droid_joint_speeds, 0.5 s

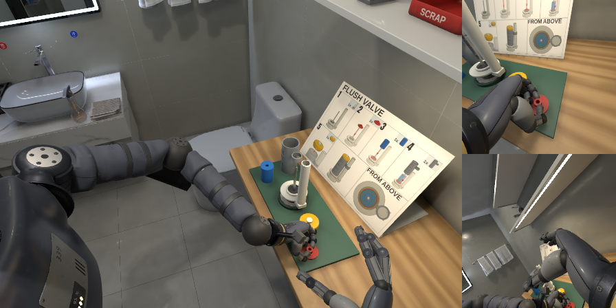R joints 59 58 -64 102 8 26 137, 551 -106 348, -13 99 -5, 89 14 43, 96, tips 15 -12 123, 21 106 124, 4 106 125, -13 107 122, -28 104 102. L joints 63 26 -90 88 17 -68 130, 641 68 12, 34 -39 -86, -77 -64 -1, 5, tips 17 -31 106, 18 -61 107, 6 -43 73, -10 -40 65, -21 -39 59. Torso joints 741. Camera 354 -308 819, 16 71 -68, 96 -28 -7

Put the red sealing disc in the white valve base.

[0.00, 0.00, 0.00, 0.01, 0.00, 0.00, 0.00, 0.00, 0.000, 0.000, 0.000, 0.000, 0.000, 0.000, 0.000, 0.000, 0.000, 0.000, 0.000, 0.000, 0.000, 0.000, 0.000, 0.06, 0.13, 0.06, 0.22, 0.08, -0.11, -0.06, 1.00, 0.002, -0.004, -0.001, 0.000, 0.006, -0.002, 0.000, 0.000, -0.008, 0.000, 0.000, -0.009, 0.001, 0.000, -0.005, 0.000]
